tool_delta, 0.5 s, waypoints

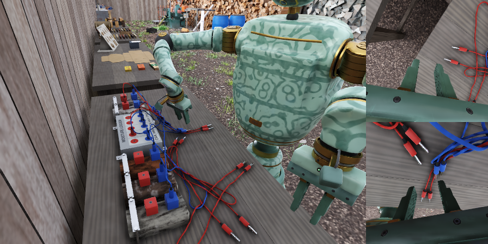R 5 474 819, 24 94 23, -69 0 72, 40. L 248 369 272, -13 99 -11, -63 1 77, 28. Base. Camera 578, 0 51 86, 100 0 0

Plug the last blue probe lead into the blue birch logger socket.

R490527534498480496500 L501499501500501500500 B500500500
